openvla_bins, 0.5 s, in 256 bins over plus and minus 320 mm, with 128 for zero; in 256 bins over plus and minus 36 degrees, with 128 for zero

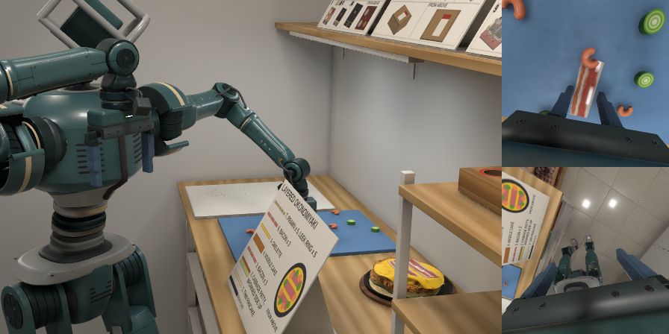R -233 10 1189, 0 97 26, -62 20 -75, 110. L 129 210 1901, 0 97 26, 98 -5 19, 45. Base. Camera 711, 0 -97 -25

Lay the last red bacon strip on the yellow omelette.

128 128 128 128 128 128 255 128 128 128 129 128 128 0 128 128 128
